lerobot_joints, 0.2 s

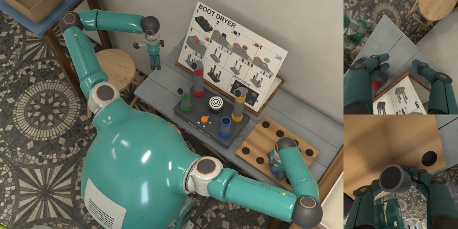R joints 102 107 -100 131 87 -62 161, 353 -373 45, 0 0 -100, -42 -91 -1, 28, tips 0 -22 144, 12 24 146, -12 22 146. L joints 105 93 -76 125 -79 83 96, 412 288 152, 0 -1 -100, 76 65 -1, 50, tips 0 34 145, 12 -33 146, -12 -33 147. Torso joints 404. Base. Camera -292 -485 1701, 31 32 -89, 63 -77 -6
{"right_j1.pos": 101.5, "right_j2.pos": 106.5, "right_j3.pos": -100.2, "right_j4.pos": 130.9, "right_j5.pos": 86.6, "right_j6.pos": -61.7, "right_j7.pos": 161.4, "right_grip.pos": 22, "right_thumb_x.pos": 0.0, "right_thumb_y.pos": -22.1, "right_thumb_z.pos": 144.4, "right_index_x.pos": 11.5, "right_index_y.pos": 24.4, "right_index_z.pos": 146.4, "right_middle_x.pos": -11.5, "right_middle_y.pos": 22.1, "right_middle_z.pos": 145.8, "left_j1.pos": 104.5, "left_j2.pos": 93.3, "left_j3.pos": -76.0, "left_j4.pos": 125.0, "left_j5.pos": -78.9, "left_j6.pos": 82.5, "left_j7.pos": 95.9, "left_grip.pos": 39, "left_thumb_x.pos": 0.0, "left_thumb_y.pos": 34.0, "left_thumb_z.pos": 145.3, "left_index_x.pos": 11.5, "left_index_y.pos": -32.6, "left_index_z.pos": 146.4, "left_middle_x.pos": -11.5, "left_middle_y.pos": -32.8, "left_middle_z.pos": 146.7, "t1.pos": 404.4, "forward.pos": 0.0, "left.pos": 0.0, "turn_left.pos": 0.0}

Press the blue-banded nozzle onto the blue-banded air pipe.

{"right_j1.pos": 102.5, "right_j2.pos": 107.4, "right_j3.pos": -99.1, "right_j4.pos": 131.3, "right_j5.pos": 88.1, "right_j6.pos": -63.4, "right_j7.pos": 160.8, "right_grip.pos": 11, "right_thumb_x.pos": 0.0, "right_thumb_y.pos": 3.0, "right_thumb_z.pos": 133.4, "right_index_x.pos": 11.5, "right_index_y.pos": 0.8, "right_index_z.pos": 137.7, "right_middle_x.pos": -11.5, "right_middle_y.pos": 2.1, "right_middle_z.pos": 138.4, "left_j1.pos": 104.5, "left_j2.pos": 93.4, "left_j3.pos": -76.0, "left_j4.pos": 125.0, "left_j5.pos": -78.9, "left_j6.pos": 82.5, "left_j7.pos": 95.9, "left_grip.pos": 40, "left_thumb_x.pos": 0.0, "left_thumb_y.pos": 34.7, "left_thumb_z.pos": 145.5, "left_index_x.pos": 11.5, "left_index_y.pos": -33.1, "left_index_z.pos": 146.4, "left_middle_x.pos": -11.5, "left_middle_y.pos": -32.7, "left_middle_z.pos": 146.7, "t1.pos": 404.5, "forward.pos": 0.0, "left.pos": -0.1, "turn_left.pos": 0.0}
